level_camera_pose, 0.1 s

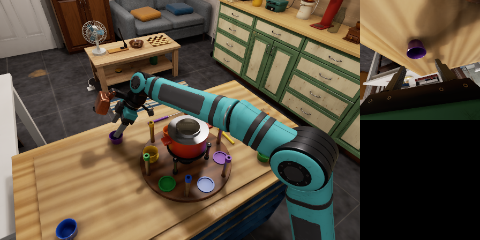R -241 630 628, -56 81 -19, 32 0 -95, 75. Camera 726, 2 68 73, 100 -3 0
R440657407444581481532500405075

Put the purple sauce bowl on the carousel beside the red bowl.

R438658408439577479533500405075
